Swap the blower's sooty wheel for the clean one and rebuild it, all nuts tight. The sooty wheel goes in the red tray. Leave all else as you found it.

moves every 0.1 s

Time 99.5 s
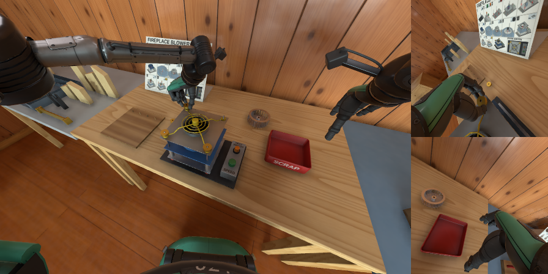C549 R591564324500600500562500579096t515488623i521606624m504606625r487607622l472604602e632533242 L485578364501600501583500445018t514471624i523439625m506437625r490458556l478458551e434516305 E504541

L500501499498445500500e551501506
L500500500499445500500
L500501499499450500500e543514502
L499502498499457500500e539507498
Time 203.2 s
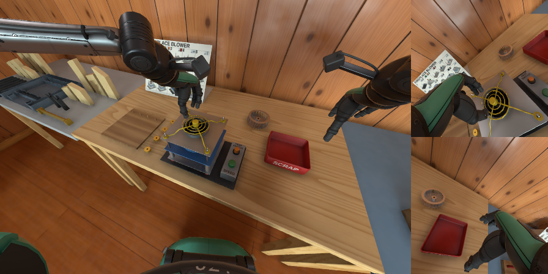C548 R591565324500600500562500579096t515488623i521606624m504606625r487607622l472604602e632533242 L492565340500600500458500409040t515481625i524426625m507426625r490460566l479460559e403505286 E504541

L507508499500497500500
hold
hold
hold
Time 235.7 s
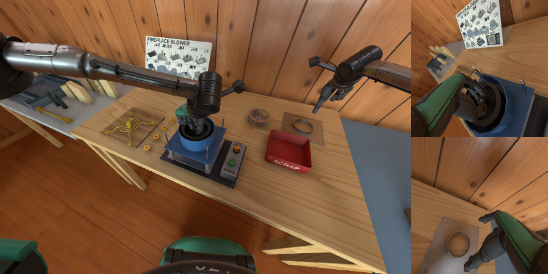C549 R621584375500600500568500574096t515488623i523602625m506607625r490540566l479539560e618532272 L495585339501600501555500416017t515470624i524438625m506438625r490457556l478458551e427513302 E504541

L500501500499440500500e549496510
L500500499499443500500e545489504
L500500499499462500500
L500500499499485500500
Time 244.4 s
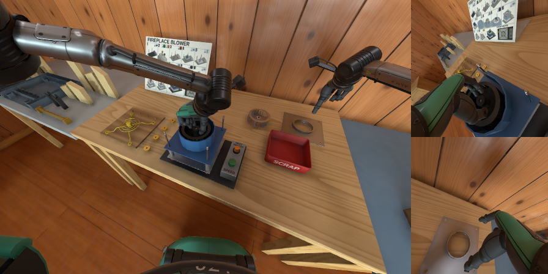C549 R621584375500600500568500574096t515488623i523602625m506607625r490540566l479539560e618532272 L495585339500600500570500429034t514478624i524429626m506429625r490459559l478460554e433506302 E504541

L499499499501560500500r500501505e449498481
L499499500500560501500l501501504
L499499499500558501500l500500502e453505477
L499500499500555500500r500500501e462505478
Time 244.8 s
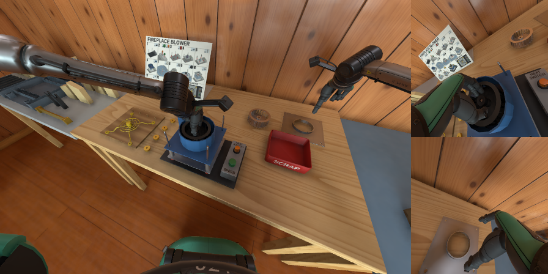C549 R621584375500600500568500574096t515488623i523602625m506607625r490540566l479539560e619532272 L495585339499600499489499401033t515477624i524430625m507429625r490460565l479461559e412506293 E504541

L500499500500549499500e474500482
L499500501500541499500
L500498502501535499500
L500499502500533499500e490520500
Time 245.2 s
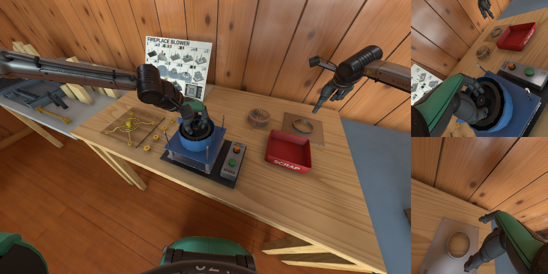C549 R621584375500600500568500574096t515488623i523602625m506607625r490540566l479539560e618532272 L495585339499600500424499435033t515477624i524430625m507429625r490460566l479461560e405508288 E504541

L499499502500534500500
L498501501500536500500
L499501500500537500500
L500500500500542501500
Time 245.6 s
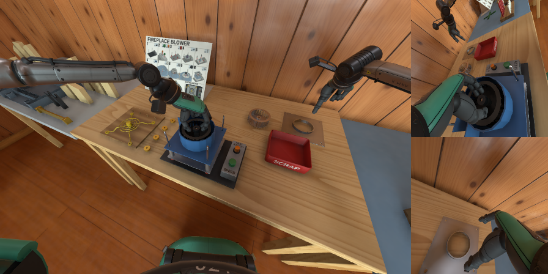C549 R621584375500600500568500574096t515488623i523602625m506607625r490540566l479539560e619532272 L495585339499600500402500482033t515477624i524430625m507429625r490460566l479461560e403519291 E504541

L500500500500549501500
L501500500499555501500e535516525
L501501500499558501500
L501500500500560501500e552506525
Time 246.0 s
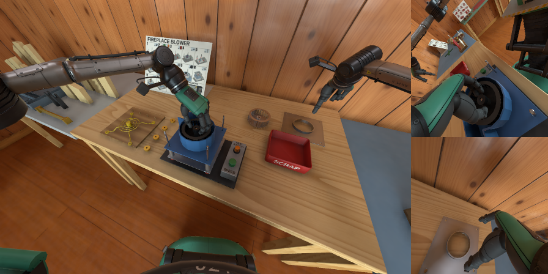C549 R621584374500600500568500574096t515488623i523602625m506607625r490540566l479539560e619532272 L495585339500600500418500557033t515477624i524430625m507429625r490460566l479461560e417527300 E504541

L501500499500560501500
L501500499500560502500e556500516
L500501499501560502500
L500499500501545502500
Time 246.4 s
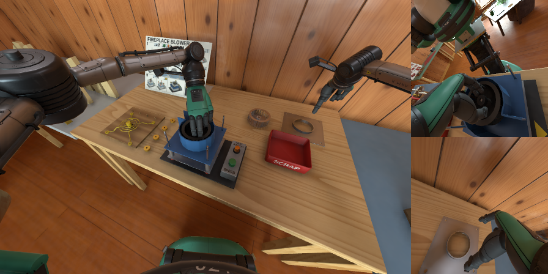C549 R621584374500600500568500574096t515488623i523602625m506607625r490540566l479539560e618532272 L495585339502600500493500600033t515477624i524430625m507429625r490460566l479461560e438528307 E504541

L500499500500521502500
hold
hold
hold
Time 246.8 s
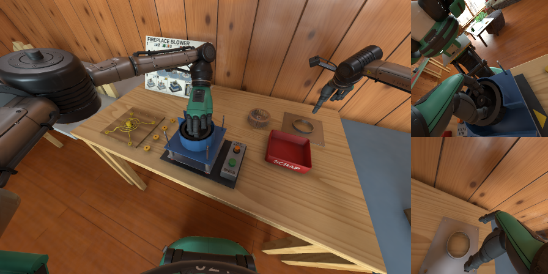C549 R621584375500600500568500574096t515488623i523602625m506607625r490540566l479539560e619532272 L495585339501600499512501599033t515477624i524430625m507429625r490460566l479461560e443528308 E504541

Lt500498500i500501500m500501500
Lt500495500i500504500m500504500
L500500500501499500500
Lt500496500i500504500m500504500
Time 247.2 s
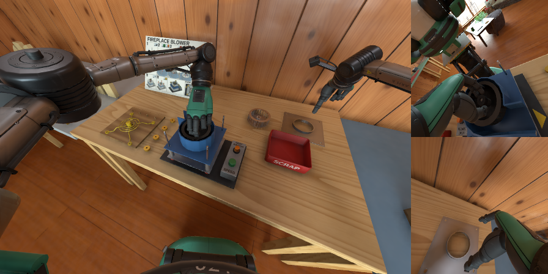C549 R621584375500600500568500574096t515488623i523602625m506607625r490540566l479539560e618532272 L495585339500600500511500599026t515473624i524433625m507432625r490460566l479461560e442528308 E504541

L499499500500499500500t500496500i500504500m500504500
L499499500500497500500t500496500i500504500m500504500
L500500500500491500500t500501500i500504500m500504500e495497499
L500500499500482500500t501499499i499500500m499500500
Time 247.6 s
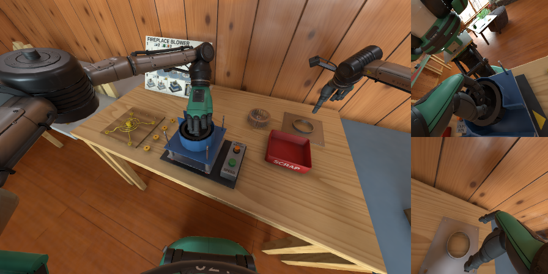C549 R621584375500600500568500574096t515488623i523602625m506607625r490540566l479539560e618532272 L495585339500600500505500600021t515472625i524436625m507436625r490460566l479461560e441527308 E504541

L499500500500465500500t501491498i499502499m499502499r500500499l500500499
L499500501500449499500t502483495i498506498m499506497r500500497l500500497e457501491
L499499500500441498500t502480494i499510497m500508497l501500497
L499499500500440498500i498511497m500508497r500500497e445496480
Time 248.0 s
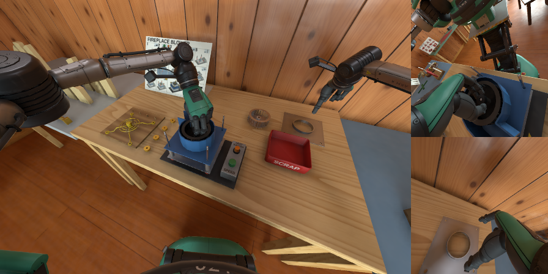C549 R621585375500600500568500574096t515488623i523602625m506607625r490540566l479539560e618532272 L495585339499600501451499587017t514468624i524435625m506436624r490460564l478461558e425528304 E504541

L500498500500440498500r500500497l501499498
L500498500500441498500m500508497l501500498e453488473
L500498500500446498500r500500497l500500498
L500498500501451498500r500500497l500500498e476478479
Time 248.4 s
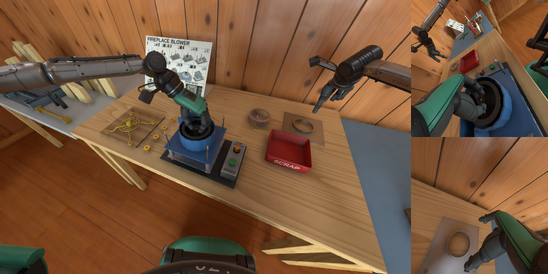C549 R621584374500600500568500574096t515488623i523602625m506607625r490540566l479539560e619532272 L495585339499600500402499518017t514468624i524436625m506437624r490460561l479460555e406523294 E504541

L500498500501456499500e486470483
L500498500500462499500r500499498l500499498
L501498500500466498500
L501499500500467499500e502481495
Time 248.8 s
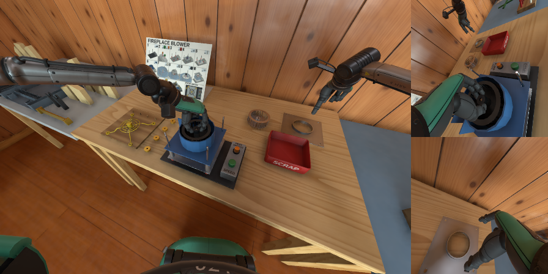C548 R621585375500600500568500574096t515488623i523602625m506607625r490540566l479539560e618532272 L495586339499600500410499457017t515468624i524436625m506437624r491459558l479460553e403512289 E504541

L500499499499465500500r499499499l500499499e501498500
L501499500500462500500e501513506
L500499500500459499500
L500499500500453499500r500499499
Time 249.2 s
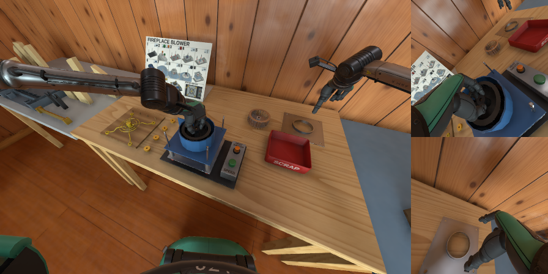C549 R621584375500600500568500574096t515488623i523602625m506607625r490540566l479539560e618532272 L495585339500600500444500417017t514469624i524436625m506438624r490458557l478459552e404513290 E504541

L501499500500445500500e536495523
L501499500500441500500e547491525
L500499501500440500500
L500499501499439500500e553502522
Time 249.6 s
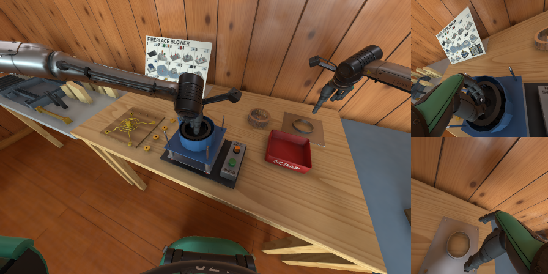C549 R621584375500600500568500574096t515488623i523602625m506607625r490540566l479539560e618532272 L495585339501600500532500405017t513469624i524437625m506438624r490458556l478459551e421511300 E504541

L500500500499439500500
L500500500499440501500e547503512
L499500499499442500500e546491506
L500499499499460500500
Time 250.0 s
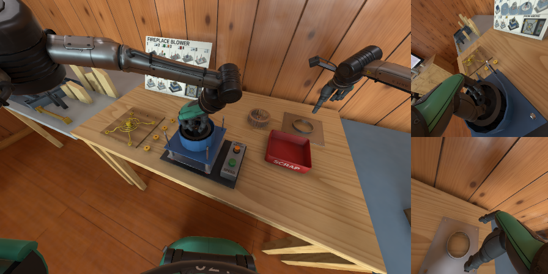C549 R621584375500600500568500574096t515488623i523602625m506607625r490540566l479539560e618532272 L495585339501600501594500465017t513469624i524437625m506438624r490458556l478459551e442511305 E504541

L500499499499483501500t505481494m500506498r500499499e513497501
hold
L499500499499499500500t505486496i499508497m500504498
Lt504489497i499506498m500503499
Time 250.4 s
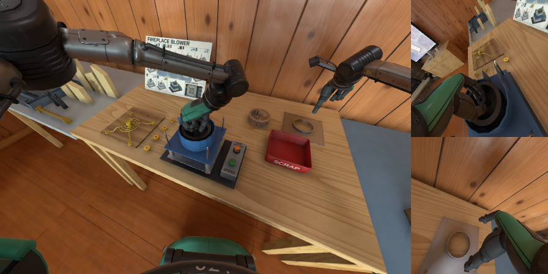C549 R621584375500600500568500574096t515488623i523602625m506607625r490540566l479539560e619532272 L495585339500600501598500479017t514469624i524437625m506438624r490457556l478459551e445510305 E504541

Lt501495499i500503499m500501500
Lt499500500i499500500m500499500
L499500500500501500500t499501500i500499500m500499500
L499500500500503500500t499501500i499498500m500498500
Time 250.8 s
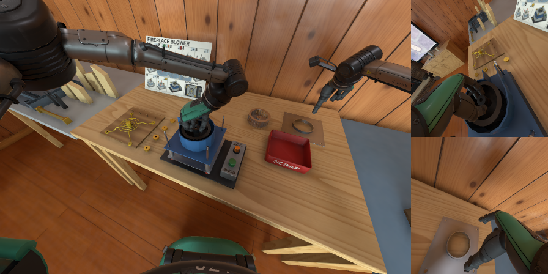C549 R621584375500600500568500574096t515488623i523602625m506607625r490540566l479539560e618532272 L495585339500600500598500479020t514471624i524435625m506437624r490457556l478459551e445510305 E504541

L500500500500508500500t500502500i500498500m500497500
L500499500500515500500t500504500i500496500m500495500r500500501
L500499499500532500500t501506499i500495500m500495500r500501502l500501504
L500499500500549500500t501504500m500496501r500502506l500501503e471486491
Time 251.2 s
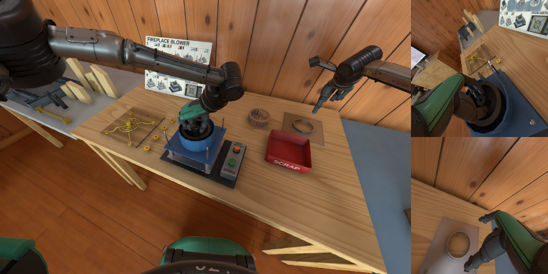C549 R621584374500600500568500574096t515488623i523602625m506607625r490540566l479539560e618532272 L495585339500600500589500454028t514475624i524431625m506432624r490457557l478459552e440509304 E504541

L499499500500557501500t501502500i500498500r500501504l501503504
L499499499501559501500r500501506l501501504e455490484
L500499499501560500500m500499500r500501505l501501504
L500499499500559500500e447503478
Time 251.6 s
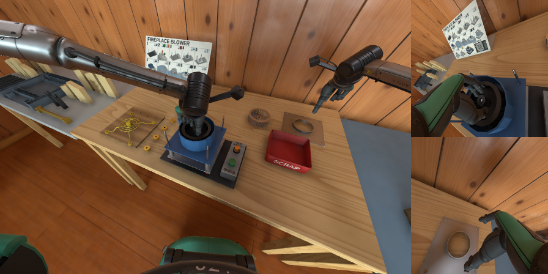C549 R621584375500600500568500574096t515488623i523602625m506607625r490540566l479539560e618532272 L495585339500600500522500402033t514477624i524429625m506430625r490459564l479461558e422505297 E504541

L499500500500557500500l500500502
L500499500500556500500r500500501e461506478
L499499500500550500500e474501482
L500498501501541499500
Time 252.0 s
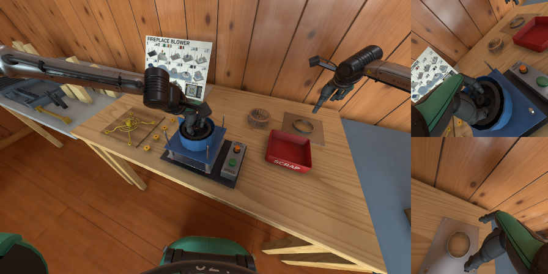C549 R621584374500600500568500574096t515488623i523602625m506607625r490540566l479539560e619532272 L495585338499600499444499417033t514477624i524429625m506429625r490460566l479461559e407506289 E504541

L500499502501536499500
L500500502500535499500e489522500
L499499502500534500500
L499500501500534500500
